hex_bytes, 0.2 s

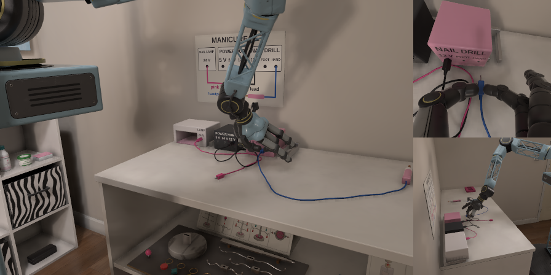R 191 372 1127, 43 78 46, 82 -14 -55, 7, tips 0 -18 157, 30 97 176, 0 12 160, -30 95 177. Base. Camera 420, -1 27 96, 100 4 0

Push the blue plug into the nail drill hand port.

8747C78A3800800800FFF8008107F78007F18018007EA7EF800800800800800800
